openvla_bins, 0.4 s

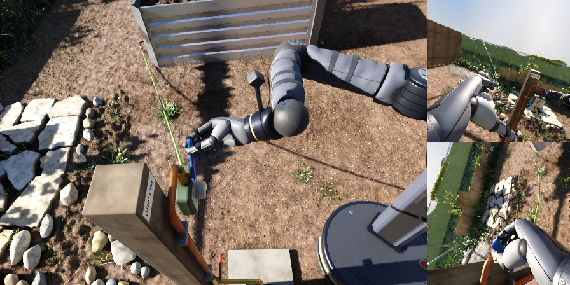R -52 10 622, -84 53 -10, -31 -31 90, 14, tips 13 33 123, 20 59 124, 4 64 125, -13 60 122, -27 58 109. L 410 246 288, -56 -18 81, 81 -33 49, 96, tips 15 12 123, 21 -106 124, 4 -106 125, -13 -107 122, -28 -104 102. Camera 1837, -12 -57 -81

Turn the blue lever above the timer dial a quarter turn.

127 139 113 180 125 122 1 128 128 128 128 129 128 128 127 127 128 128 128 128 128 128 128 128 128 128 128 128 255 128 128 128 128 128 128 128 128 128 128 128 128 128 128 128
